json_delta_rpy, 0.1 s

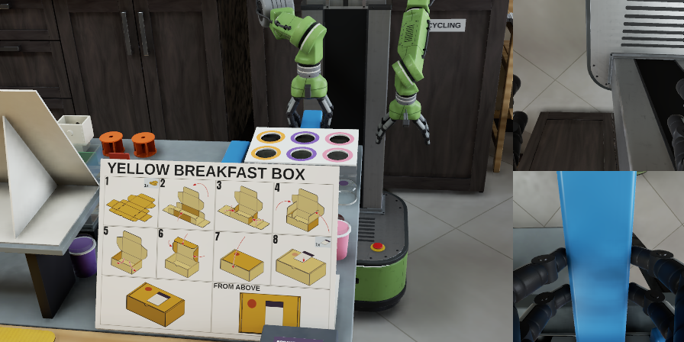R 371 -68 805, 0 0 -100, -2 100 0, 45, tips 18 -30 147, 18 31 147, -18 31 147, -18 -30 147. L 77 189 630, -25 0 -97, 0 -100 0, 126, tips 18 74 147, 18 -74 147, -18 -74 147, -18 74 147. Base. Camera 1994 108 1604, -85 -17 -50, -17 98 -5

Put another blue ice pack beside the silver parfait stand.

{"right": {"grip": 0.24}}
